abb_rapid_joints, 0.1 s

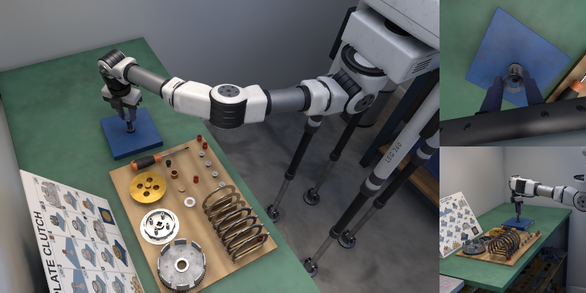R joints 6 94 100 59 78 83 74, 767 -395 95, -5 -5 -100, -67 74 0, 33. Torso joints 672. Base. Camera 932 410 933, -35 -52 -78, -87 49 7
MoveAbsJ [6.4,94.0,99.6,59.0,77.6,82.5,74.0], vmax, fine, tool0;
g_MoveTo 32.6;
Set_torso [671.9];
Set_base [0.0,0.0,0.0];

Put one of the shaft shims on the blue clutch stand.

MoveAbsJ [5.8,93.6,99.9,60.4,78.0,81.8,72.7], vmax, fine, tool0;
g_MoveTo 0.4;
Set_base [-0.1,-0.3,0.0];
